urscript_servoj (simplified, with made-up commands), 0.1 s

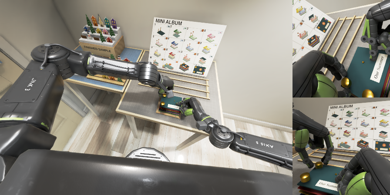R joints 28 70 -78 136 -39 -43 138, 378 -134 63, 38 65 -66, 91 -17 37, 0, tips 21 44 80, 17 49 125, 6 44 74, -10 40 66, -22 39 60. L joints 87 20 -101 108 54 -54 53, 431 -62 75, 0 0 -100, -68 73 1, 24, tips 15 -27 124, 24 -66 125, 7 -67 125, -10 -40 66, -22 -39 59. Torso joints 391. Base. Head 5 57. Camera 91 5 547, 55 5 -83, 9 -100 0
right: servoj([0.4971, 1.2223, -1.3556, 2.3691, -0.6859, -0.7422, 2.4171])
right: rq_move(255)
right: set_thumb([0.021, 0.044, 0.080])
right: set_index([0.017, 0.049, 0.125])
right: set_middle([0.006, 0.044, 0.074])
right: set_ring([-0.010, 0.040, 0.066])
right: set_little([-0.022, 0.039, 0.060])
left: servoj([1.5109, 0.3564, -1.7598, 1.8845, 0.9417, -0.9441, 0.9289])
left: rq_move(191)
left: set_thumb([0.015, -0.027, 0.124])
left: set_index([0.024, -0.066, 0.125])
left: set_middle([0.007, -0.067, 0.125])
left: set_ring([-0.010, -0.040, 0.066])
left: set_little([-0.022, -0.039, 0.059])
set_torso([0.391])
set_base([0.000, 0.000, 0.0000])
set_head([0.0860, 0.9872])

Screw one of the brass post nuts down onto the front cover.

right: servoj([0.5021, 1.2236, -1.3566, 2.3705, -0.6719, -0.7436, 2.4087])
right: set_index([0.013, 0.053, 0.125])
left: servoj([1.4761, 0.2618, -1.7252, 1.9148, 0.7817, -1.2816, 1.4141])
left: set_middle([0.007, -0.067, 0.126])
left: set_little([-0.021, -0.039, 0.059])
set_torso([0.388])
set_base([0.000, 0.000, 0.0001])
